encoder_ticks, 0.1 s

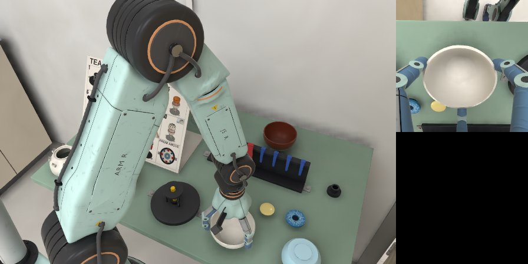R joints 23 19 139 12 15 -101, 273 -129 863, 0 0 -100, 40 92 0, 112, tips 0 -68 148, 53 30 147, -55 32 147. Torso joints 276. Base. Camera -131 -339 1646, 58 42 -70, 54 -84 -6
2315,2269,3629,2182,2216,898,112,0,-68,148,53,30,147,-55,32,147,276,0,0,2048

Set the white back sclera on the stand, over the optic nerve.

2314,2259,3630,2176,2224,905,97,0,-60,149,42,24,148,-41,24,148,276,0,0,2048
